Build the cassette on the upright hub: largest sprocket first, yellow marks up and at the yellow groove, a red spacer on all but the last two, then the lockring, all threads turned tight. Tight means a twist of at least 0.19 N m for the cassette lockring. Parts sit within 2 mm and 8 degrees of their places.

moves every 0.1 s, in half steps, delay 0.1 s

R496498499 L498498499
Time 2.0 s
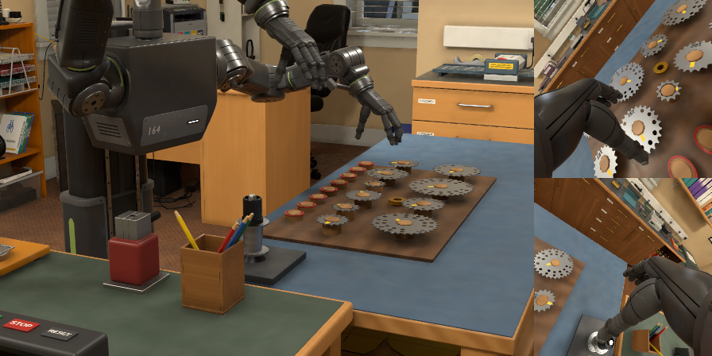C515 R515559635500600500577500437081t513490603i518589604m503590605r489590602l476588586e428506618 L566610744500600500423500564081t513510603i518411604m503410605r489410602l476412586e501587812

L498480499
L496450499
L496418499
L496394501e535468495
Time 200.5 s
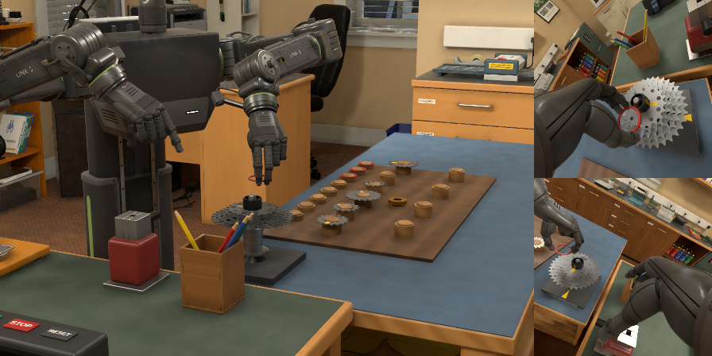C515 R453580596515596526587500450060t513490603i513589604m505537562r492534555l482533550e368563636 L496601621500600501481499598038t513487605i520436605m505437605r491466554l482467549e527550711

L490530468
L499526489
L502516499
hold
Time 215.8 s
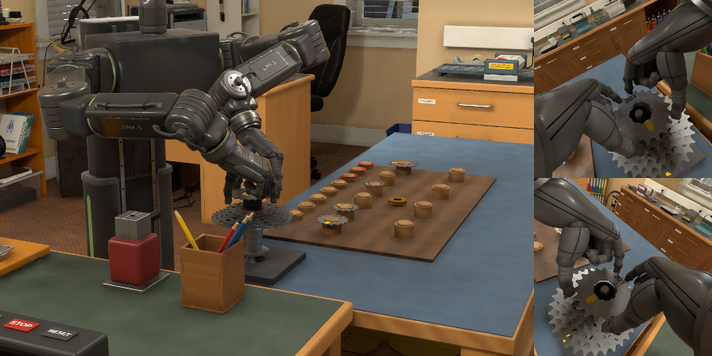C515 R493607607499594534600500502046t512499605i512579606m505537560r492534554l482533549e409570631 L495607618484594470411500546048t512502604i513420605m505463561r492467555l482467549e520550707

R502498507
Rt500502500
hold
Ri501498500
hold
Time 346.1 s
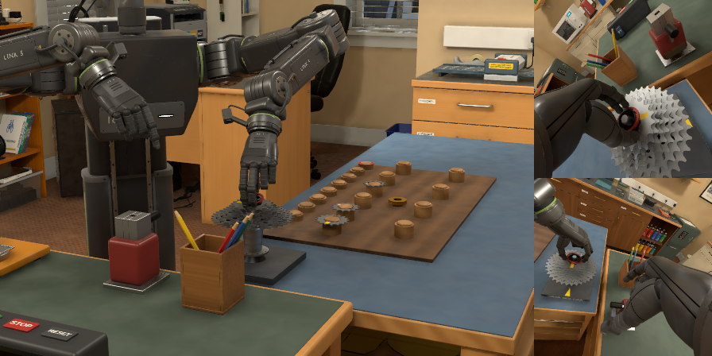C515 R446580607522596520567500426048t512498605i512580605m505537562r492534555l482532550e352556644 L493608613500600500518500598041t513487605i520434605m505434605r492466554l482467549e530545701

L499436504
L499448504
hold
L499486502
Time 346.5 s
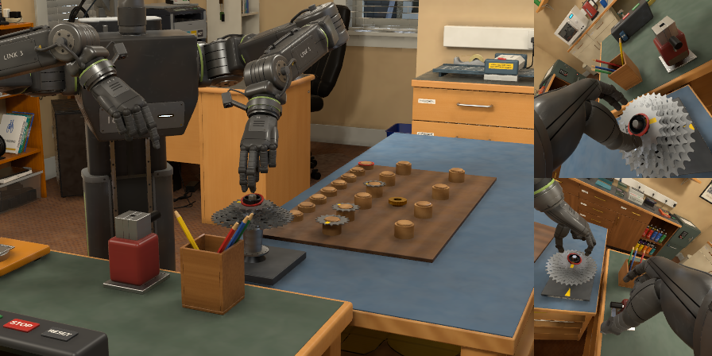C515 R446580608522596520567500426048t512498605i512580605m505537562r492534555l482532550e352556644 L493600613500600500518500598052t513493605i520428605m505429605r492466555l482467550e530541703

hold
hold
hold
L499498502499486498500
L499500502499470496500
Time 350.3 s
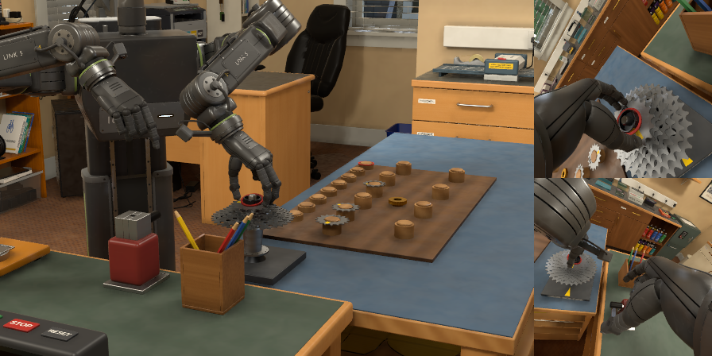C515 R446580607522596520567500426048t512498605i512580605m505537562r492534555l482532550e352556644 L493608613505599511415499552052t513493605i520428605m505428605r492466555l482467550e504538685

Lt500496500i500505500m500505500
Lt500490500
Li500505500m500505500
Lt500497500i500505500m500505500
Lt500502500i500505500m500505500
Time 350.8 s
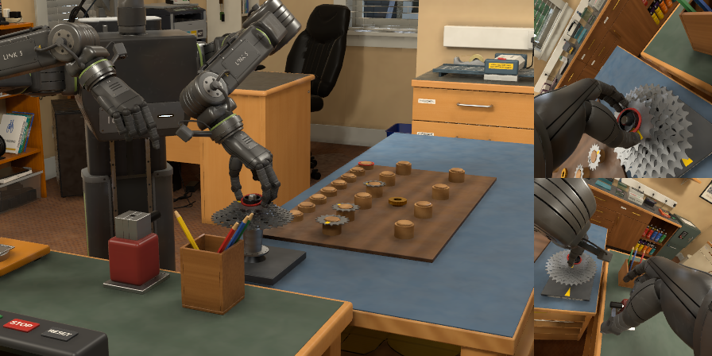C515 R446580607522596520567500426048t512498605i512580605m505537562r492534555l482532550e352556644 L493608613505599511415498552041t513487605i520433605m505433606r492466555l482467550e504538685

Lt500499500i500501500m500501500
Lr500500499l500500499
Lt500496499i500499500m500500499
Lr500500498
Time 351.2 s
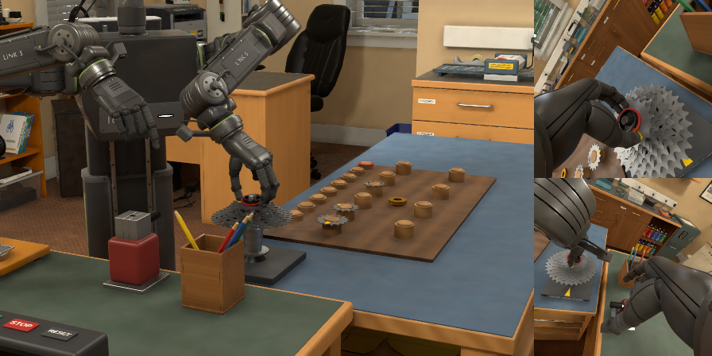C515 R446580607522596520567500426048t512498605i512580605m505537562r492534555l482532550e352556644 L493608613505599511415498552040t513488605i520435605m505436606r492466555l482467550e504538685

Lt500496499i500501500m500501500l500500499
hold
hold
Lm500502500
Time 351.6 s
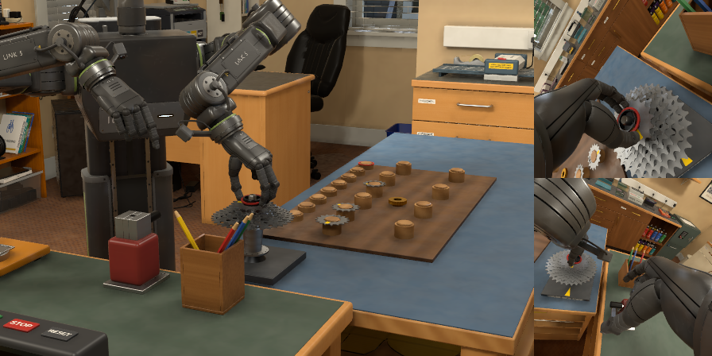C515 R446580607522596520567500426048t512498605i512580605m505537562r492534555l482532550e352556644 L493608613505599511415499552038t513487604i520435605m505436605r492466553l482467548e504538685

hold
L503500503
Le494498498
hold
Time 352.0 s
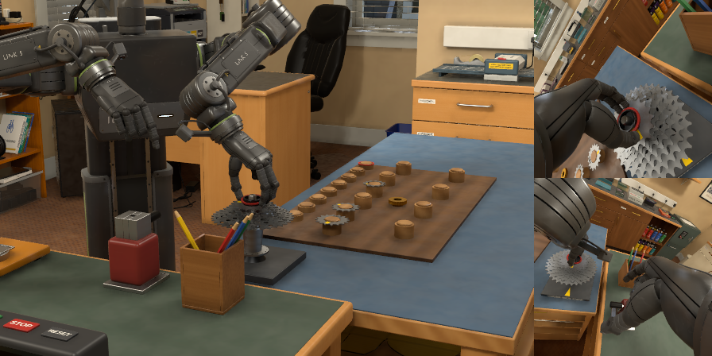C515 R446580607522596520567500426048t512498605i512580605m505537562r492534555l482532550e352556644 L493608613505599511415499552038t513487604i520436605m505436606r492466553l482467548e504538685

hold
hold
hold
L503498503493500504500
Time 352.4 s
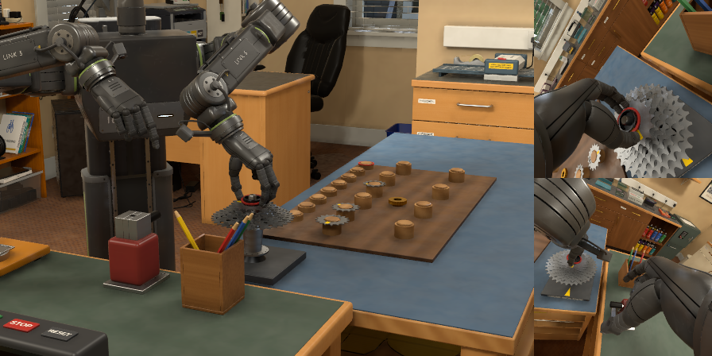C515 R446580607522596520567500426048t512498605i512580605m505537562r492534555l482532550e352556644 L493608613505599511415498552038t513487604i520436605m505436606r492466553l482467548e503537685

L505498505488500507500
L505496505483500510500
L504496507480500511500
L505496505485500510500
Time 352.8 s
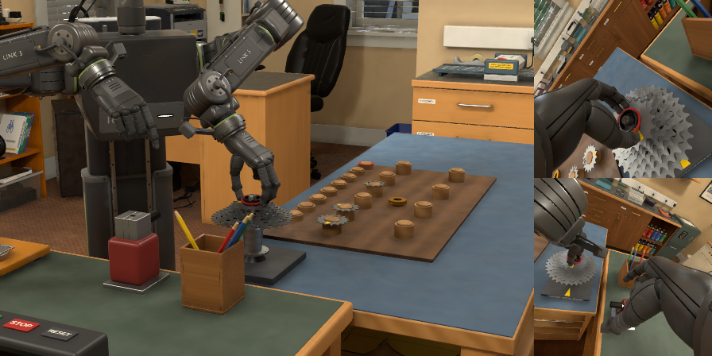C515 R446580607522596520567500426048t512498605i512580605m505537562r492534555l482532550e352556644 L494608613502600505415499552038t513487604i520436605m505437606r492466553l482467548e505536686

L503496505
hold
hold
hold
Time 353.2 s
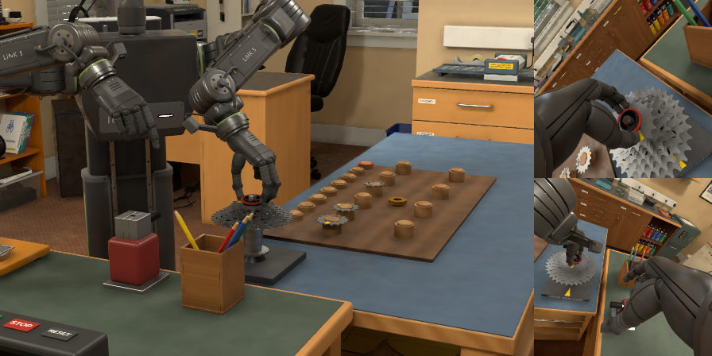C515 R446580607522596520567500426048t512498605i512580605m505537562r492534555l482532550e352556644 L494608613498600500415498552038t513487604i520436605m505437606r492466553l482467548e508535688

L503498505493500502500
L503498505487500503500
L502500507482500504500
L502500507480500505500
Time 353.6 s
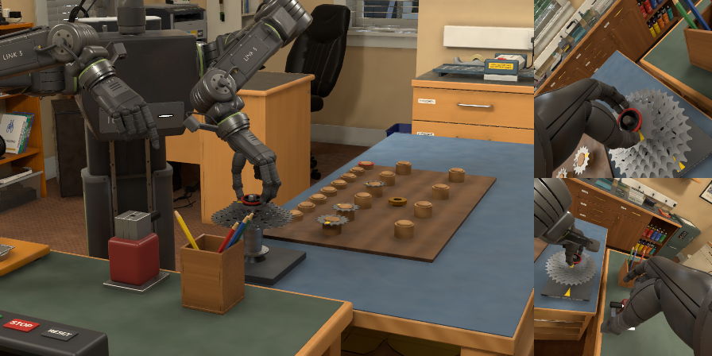C515 R446580607522596520567500426048t512498605i512580605m505537562r492534555l482532550e352556644 L494608613497600496415500552038t513487604i520436605m505437605r492466553l482467548e509535689

hold
hold
hold
hold
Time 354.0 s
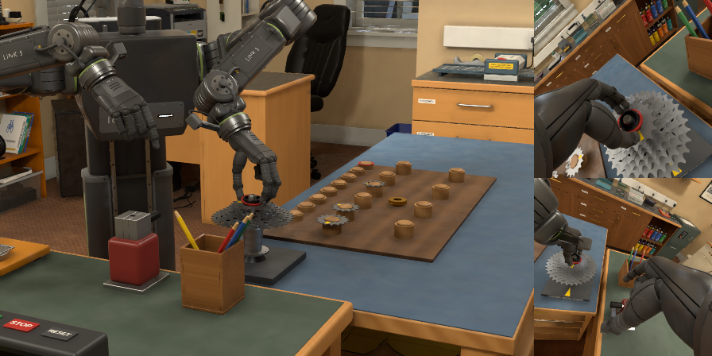C515 R446580607522596520567500426048t512498605i512580605m505537562r492534555l482532550e352556644 L494608613495599489415502552038t513487604i520436605m505437605r492466553l482467548e512534691

hold
L501498502m500499500
L501494502t500499500i500498500m500497500
L501488502500504500500t500503500i500495500m500494500r500500501l500500501
L501480502502512499500t500506500i500493500m500492500r500500502
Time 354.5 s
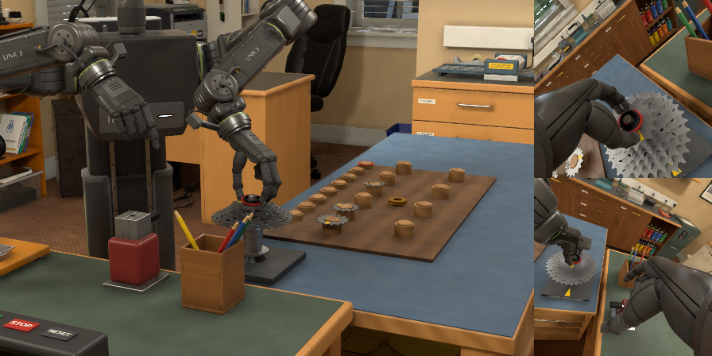C515 R446580607522596520567500426048t512498605i512580605m505537562r492534555l482532550e352556644 L494607613495599489415502552039t513487604i520435605m505436605r492466553l482467548e512534691

L501478502505522497500t500506500i500494500
L499480502507532496500l500500501
L498486501510538494500e523512508
L498488499510542492500
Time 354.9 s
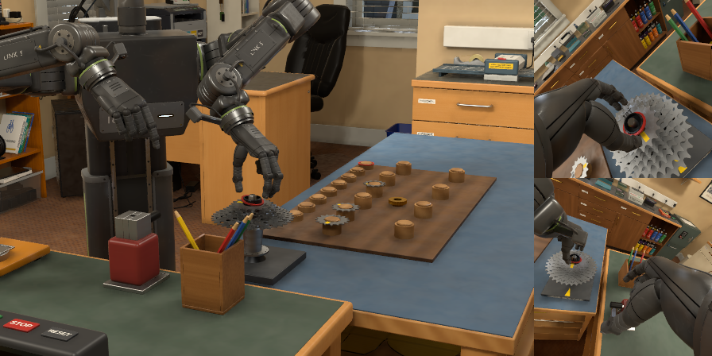C515 R446580607522596520567500426048t512498605i512580605m505537562r492534555l482532550e352556644 L494604613496600493424501565052t513493604i520428605m505429605r492466555l482467550e514533693

L500492500510542492500
L500492500510540492500
L499494502506528493500
L499496502503516497500
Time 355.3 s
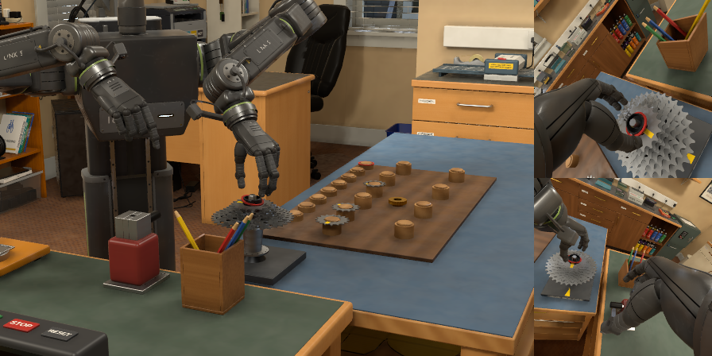C515 R446580607522596520567500426048t512498605i512580605m505537562r492534555l482532550e352556644 L494603613499600499438500578052t513493604i520428605m505429605r492466555l482467550e517534694

hold
L499498502
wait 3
L499498504
hold
hold
L499498504
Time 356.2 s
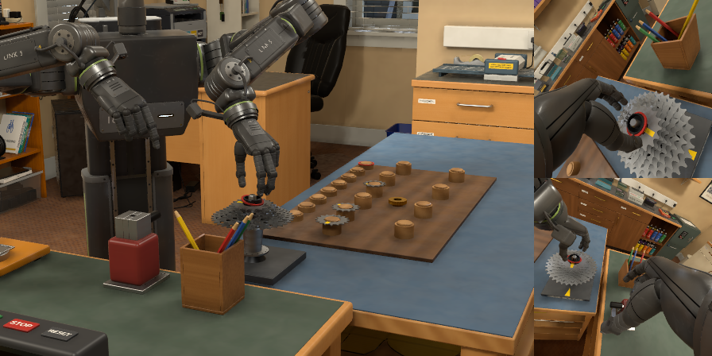C515 R446580607522596520567500426048t512498605i512580605m505537562r492534555l482532550e352556644 L494603613500600499441500581052t513493604i520428605m505429605r492466555l482467550e518534695

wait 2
L499498502499516502500
L499498502497530503500
L501498502496540505500
L503498503496544507500
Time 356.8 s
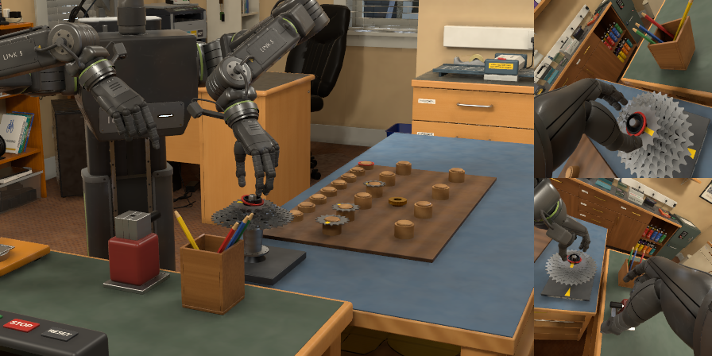C515 R446580607522596520567500426048t512498605i512580605m505537562r492534555l482532550e352556644 L493603613499600499447500585052t513493604i520428605m505429605r492466555l482467550e519534696

L503500503496546507500
L503500503496546507500e534518522
L501500502498546508500
L501498502498546508500
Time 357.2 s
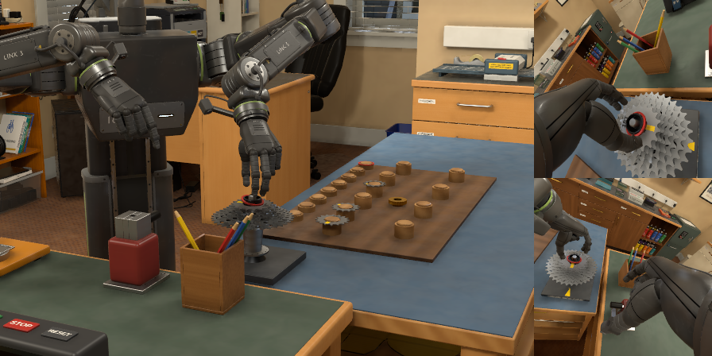C515 R446580607522596520567500426048t512498605i512580605m505537562r492534555l482532550e352556644 L494603613495600498469500595052t513493604i520428605m505429605r492466555l482467550e525537700

L502498501498548508500
L502500501498548508500
L502500501500546508500
L504500501500546508500
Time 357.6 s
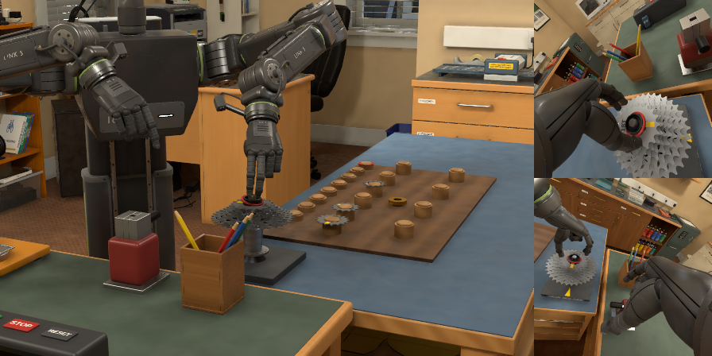C515 R446580607522596520567500426048t512498605i512580605m505537562r492534555l482532550e352556644 L494603613490600500498500600052t513493604i520428605m505429605r492466555l482467550e531542703

L502498501500546508500
L502500501500546508500
L502500501500548508500
L502502501502548509500
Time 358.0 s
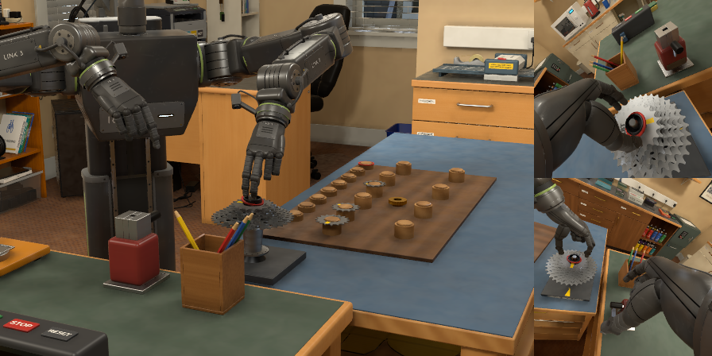C515 R446580607522596520567500426048t512498605i512580605m505537562r492534555l482532550e352556644 L494603613487599503520500598052t513493604i520428605m505429605r492466555l482467550e533548703

L502502501502548507500e493540481
L499502502502546507500
L498504501502544507500
L498508501502538507500
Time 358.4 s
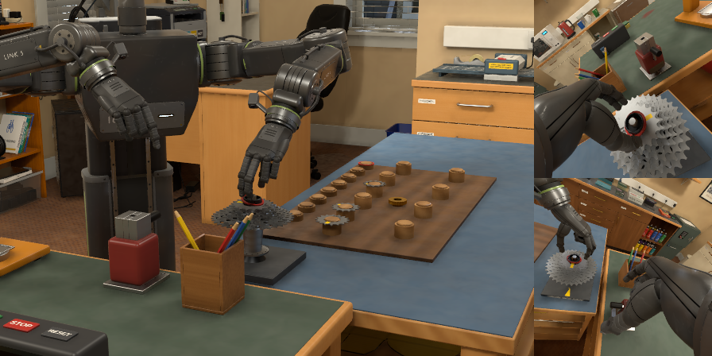C515 R446580607522596520567500426048t512498605i512580605m505537562r492534555l482532550e352556644 L494603613484598508544499590052t513493604i520428605m505429605r492466555l482467550e533554701

L498506501501528504500
hold
hold
hold
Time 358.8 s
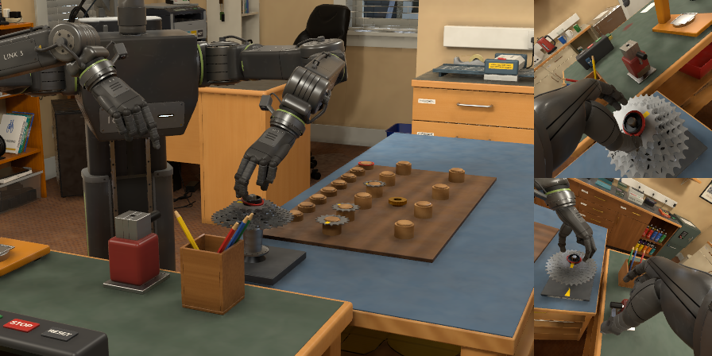C515 R446580607522596520567500426048t512498605i512580605m505537562r492534555l482532550e352556644 L494605613483598512559500581052t513493604i520428605m505429605r492466555l482467550e531559698

hold
hold
L499508504496498499500
L499516504494498498500
L499520504495498496500
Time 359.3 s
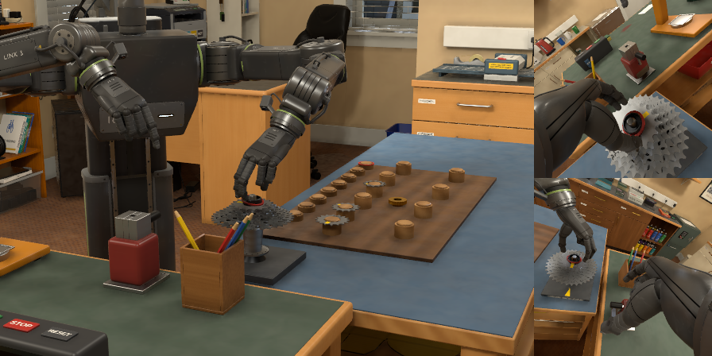C515 R446580607522596520567500426048t512498605i512580605m505537562r492534555l482532550e352556644 L494605613483598512560500580052t513493604i520428605m505429605r492466555l482467550e531559698

L497520503495500496500
L499514504
L499508504498500499500
L499502504
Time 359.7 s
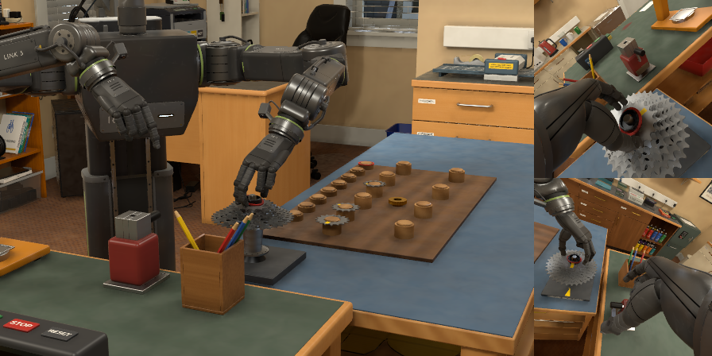C515 R446580607522596520567500426048t512498605i512580605m505537562r492534555l482532550e352556644 L494608613485598509559502581052t513493604i520428605m505429605r492466555l482467550e532560699

hold
hold
Lt500494500i500505500m500505500
hold
Li500505500
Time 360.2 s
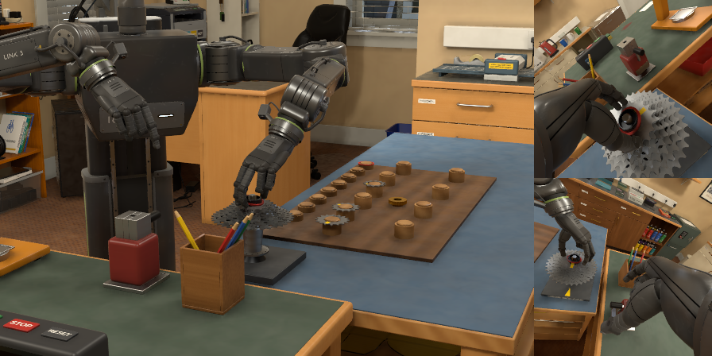C515 R446580607522596520567500426048t512498605i512580605m505537562r492534555l482532550e352556644 L494608613485598508559502581051t513493604i520429605m505429605r492466555l482467550e532560699

L499500502t500495500i500505500m500505500
Li500505500m500505500
Lt500496500m500505500
Lt500498500i500501500m500501500
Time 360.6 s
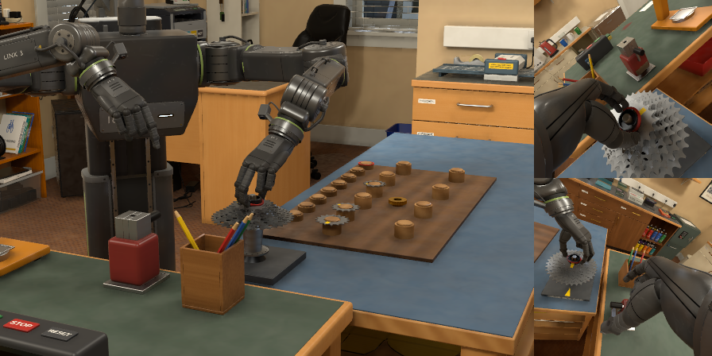C515 R446580607522596520567500426048t512498605i512580605m505537562r492534555l482532550e352556644 L494608613485598508559502581040t513487605i520436605m505434605r492466555l482467550e532560699

Lm500499500r500500499l500500499
Lt500496500i499502500m500500499r500500498
Ll500500498
Lm500501500r500500498
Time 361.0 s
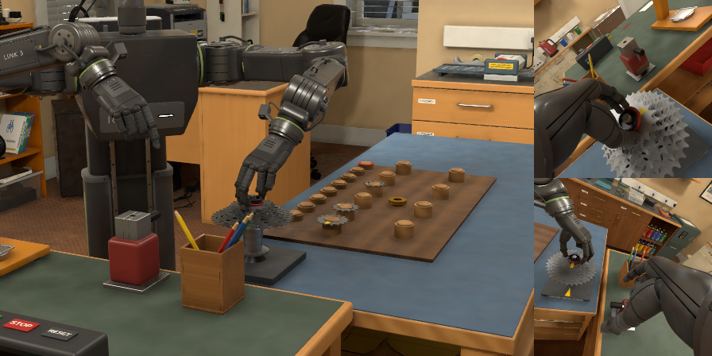C515 R446580607522596520567500426048t512498605i512580605m505537562r492534555l482532550e352556644 L494608613485598509559502581038t513487605i520436606m505436605r492466554l482467549e532560699

hold
hold
L499498502497500497500
L497498503495500495500
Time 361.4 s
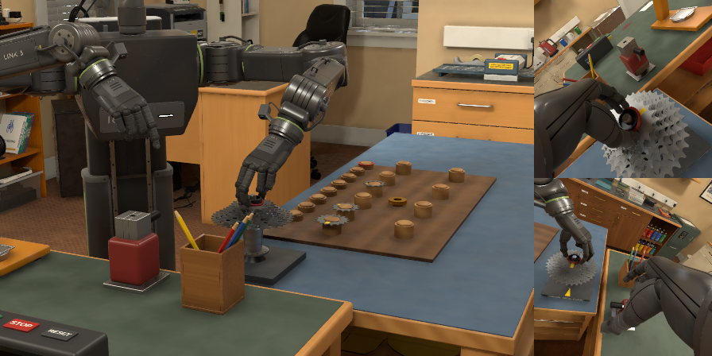C515 R446580607522596520567500426048t512498605i512580605m505537562r492534555l482532550e352556644 L494608613485598509559502581038t513487605i520436606m505436605r492466553l482467548e532560699

L497496503492500490500
L497494503491500487500
L497494503
L497494503495500495500
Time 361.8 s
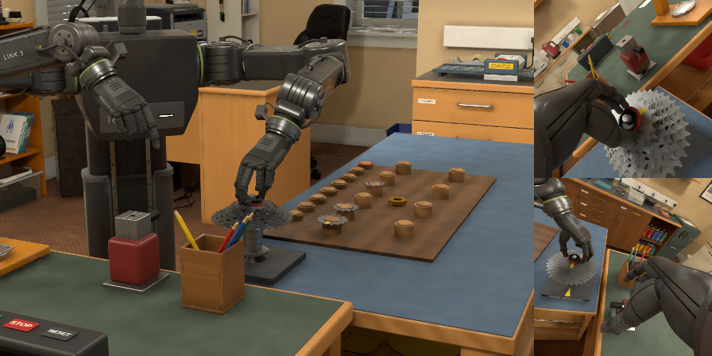C515 R446580607522596520567500426048t512498605i512580605m505537562r492534555l482532550e352556644 L494608613490599505559502581037t513486605i520436606m505436605r492466553l482467548e533559700

hold
hold
hold
L499498504495500495500
L499496504491500489500
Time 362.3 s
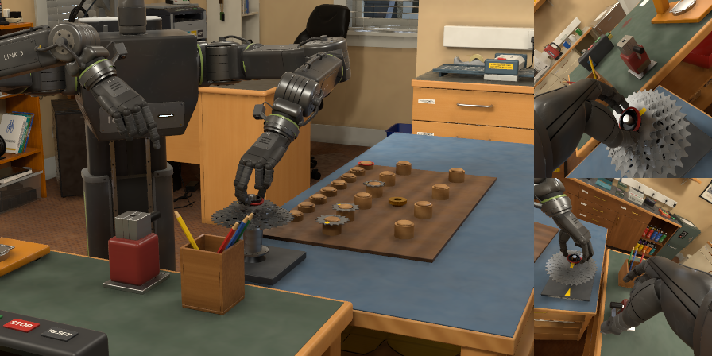C515 R446580607522596520567500426048t512498605i512580605m505537562r492534555l482532550e352556644 L493608613492600503559502581037t513486605i520436606m505436605r492466553l482467548e533558701

L496494505485500486500
L496494505484500483500
L496496505487500488500
hold
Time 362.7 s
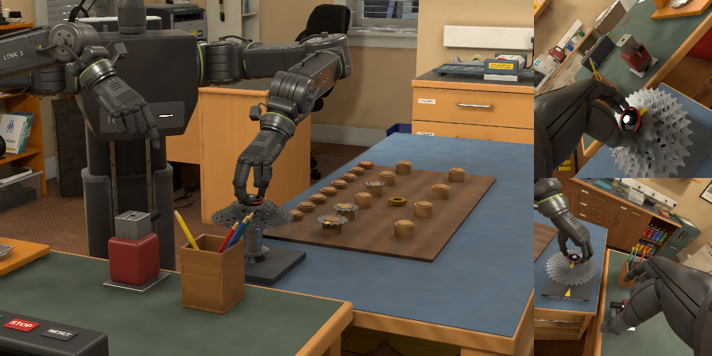C515 R446580607522596520567500426048t512498605i512580605m505537562r492534555l482532550e352556644 L493607613498600497559503580037t513486605i520436606m505437605r492466553l482467548e534556702

hold
hold
hold
L497498503495500495500e496486499
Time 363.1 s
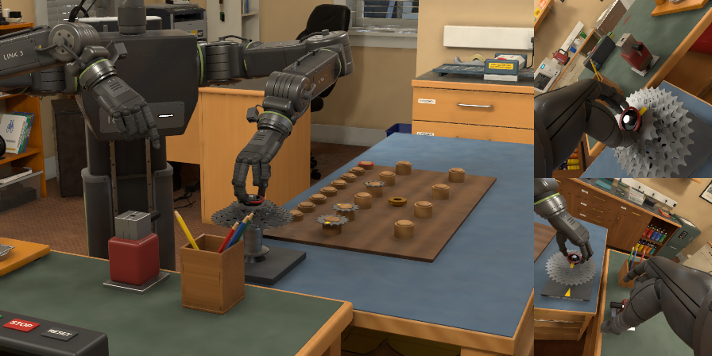C515 R446580607522596520567500426048t512498605i512580605m505537562r492534555l482532550e352556644 L493607613501600494559504580037t513486605i520436606m505437605r492466553l482467548e534555703

L496498505492500492500e498482501
L496500505491500489500
L496500505492500492500
L496502505495500495500
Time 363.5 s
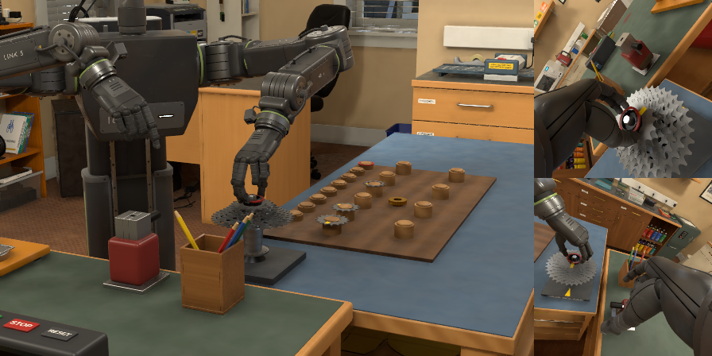C515 R446580607522596520567500426048t512498605i512580605m505537562r492534555l482532550e352556644 L493607613505599490560505580037t513486605i520436606m505437605r492466553l482467548e534553703

L499502504
hold
hold
hold
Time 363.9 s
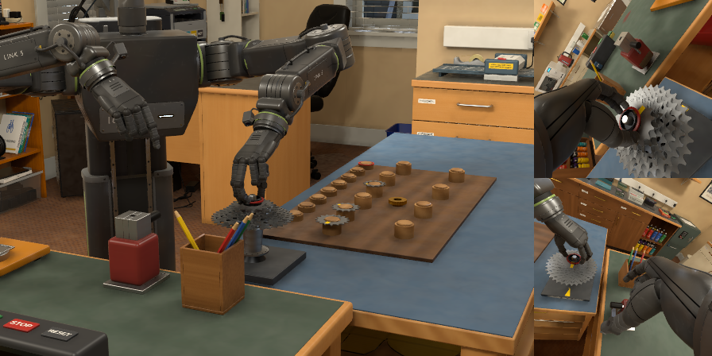C515 R446580607522596520567500426048t512498605i512580605m505537562r492534555l482532550e352556644 L493608613507599488560505580037t513486605i519436606m505437605r492466553l482467548e535552704

L499500502502500501500
L500502500503500503500
L500502500505500505500
L500502500t499497499i501503499
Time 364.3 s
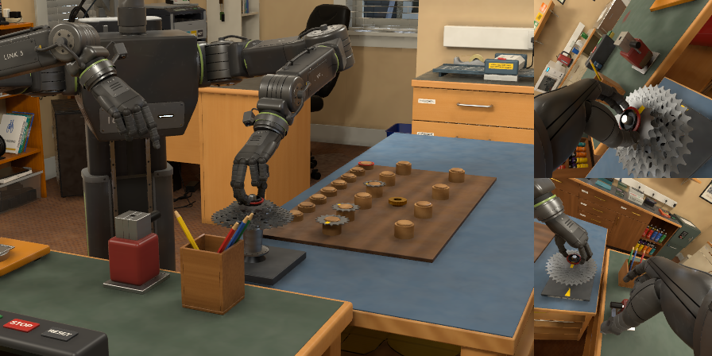C515 R446580607522596520567500426048t512498605i512580605m505537562r492534555l482532550e352556644 L493608613506599490560505580037t513486605i519436606m505437605r492466553l482467548e534552703

L499502502
L499502502501500502500
hold
hold
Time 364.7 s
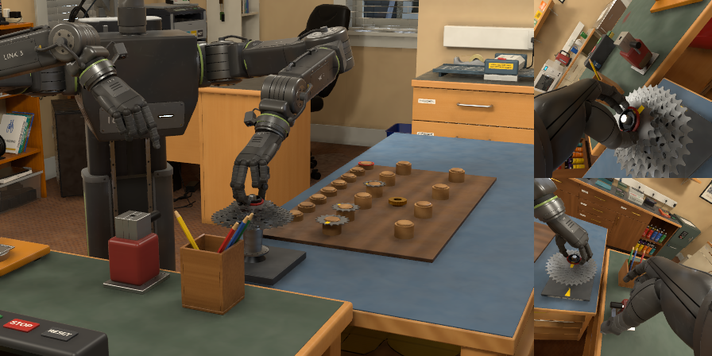C515 R446580607522596520567500426048t512498605i512580605m505537562r492534555l482532550e352556644 L493608613504600491560505580037t511486604i521437605m505437605r492466553l482467548e534553703

Lt501497500
hold
Lt501498500i499502500
L499498502t500499500i500501500
L499496502t500501500i500499500m500499500
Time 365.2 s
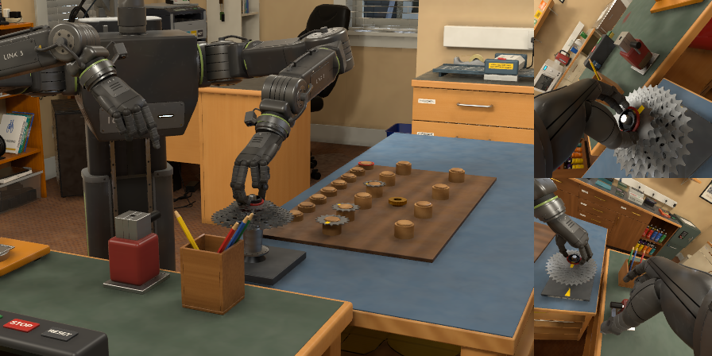C515 R446580607522596520567500426048t512498605i512580605m505537562r492534555l482532550e352556644 L493608613504600491560505580037t512486604i521437605m505437605r492466553l482467548e534554703

L499486502500498500500t500502500i500499500m500498500
L499474504500494500500t500502500i500498500m500497500
L499466502504484501500t500503500i500497500m500497500
L499466502505474504500t500506500i500493500m500494500r500500501l500500501
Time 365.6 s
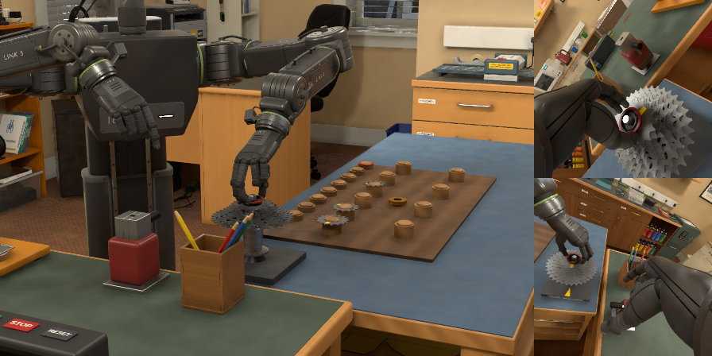C515 R446580607522596520567500426048t512498605i512580605m505537562r492534555l482532550e352556644 L493606613504600492558504581041t511488604i521435605m505434605r492466553l482467548e534552703

L499466502507466504500t501505500r500500502
L499470502509462506500
L500470500509460506500i499499500m500498500r500500502l501500501
L500472500509462506500l501500501
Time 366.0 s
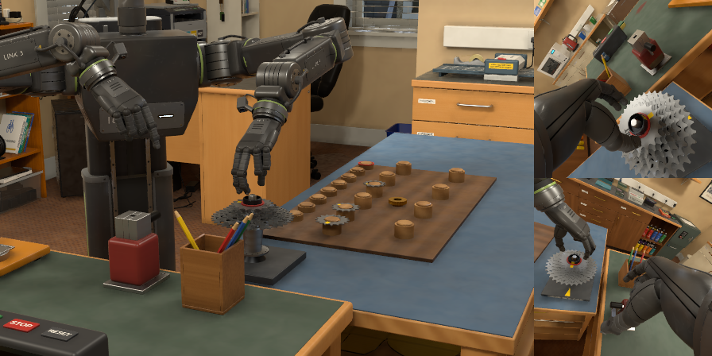C515 R446580607522596520567500426048t512498605i512580605m505537562r492534555l482532550e352556644 L493602613503600496545502589051t512493604i521429605m505429605r492466554l482467549e533548703

L499480502505472505500
L499488502l500500501
hold
hold
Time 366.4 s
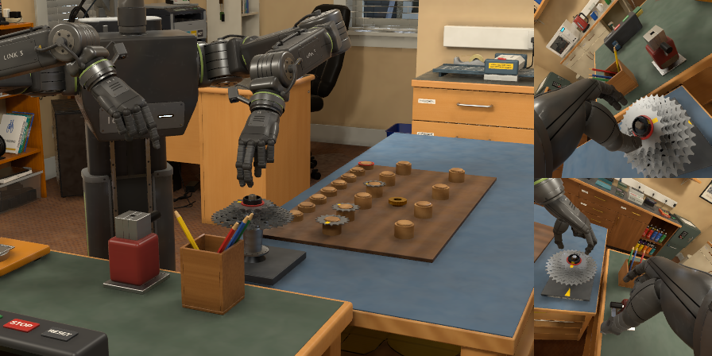C515 R446580607522596520567500426048t512498605i512580605m505537562r492534555l482532550e352556644 L493598613500600500529500596052t512493604i520429605m505428605r492466555l482467550e532544703

hold
hold
L522500527500488500500t500505500i500495500m500495500e511486520
L544502551500476500500t500511500i500489500m500489500
L567510574500464500500t500512500i500488500m500488500
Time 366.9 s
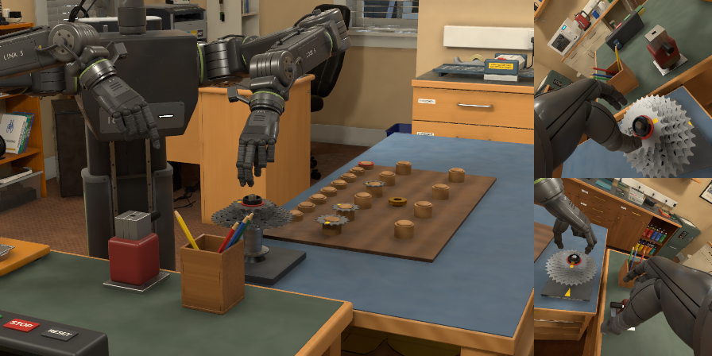C515 R446580607522596520567500426048t512498605i512580605m505537562r492534555l482532550e352556644 L494598614500600500527500596054t512494604i520428605m505428605r492466555l482467550e532544704

L578522586500456500500
L583536591500454500500m500496500
L585550592500452500500i500499500
L584560593500452500500
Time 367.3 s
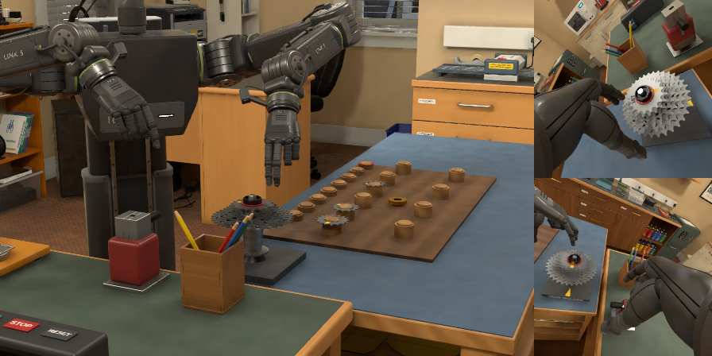C515 R446580608522596520567500426048t512498605i512580605m505537562r492534555l482532550e352556644 L505601626500600499506501600077t512506604i520416605m505416605r492466555l482467550e540542716

L584566593500452500500e546550583
L584568593500452500500
L583570591500454500500e536570580
L576566585499456498500
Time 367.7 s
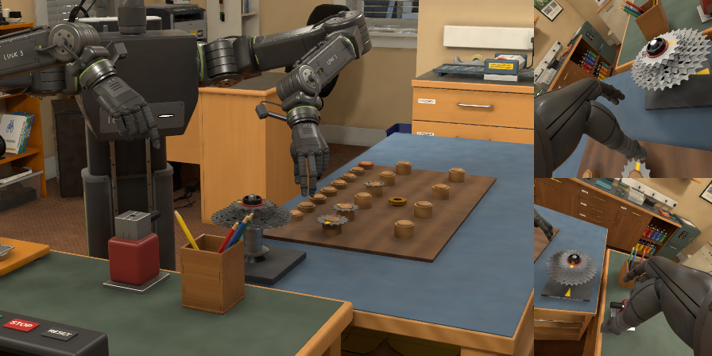C515 R446580607522596520567500426048t512498605i512580605m505537562r492534555l482532550e352556644 L521613642500600499477501597078t512506604i520415605m505415605r492466555l482467550e549551733

L567562574499462498500
L551556557501470498500
L533550540501480498500
L518536524
